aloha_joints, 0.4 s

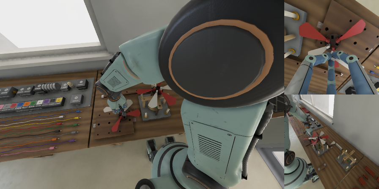R joints -45 17 116 -10 40 -33, 286 303 117, 0 1 -100, 8 100 1, 3, tips 0 -8 145, 10 4 146, -9 4 146. Torso joints 239. Base. Camera 41 201 671, 51 -7 -86, -15 -99 0
[-0.782, 0.300, 2.026, -0.168, 0.695, -0.584, 0.02, 0.000, -0.008, 0.145, 0.010, 0.004, 0.146, -0.009, 0.004, 0.146, 0.239, 0.000, 0.000, 0.000]

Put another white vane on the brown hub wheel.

[-0.828, 0.320, 2.052, -0.187, 0.655, -0.574, 0.00, 0.000, -0.005, 0.143, -0.004, 0.001, 0.139, 0.005, 0.001, 0.139, 0.239, 0.000, 0.000, 0.000]
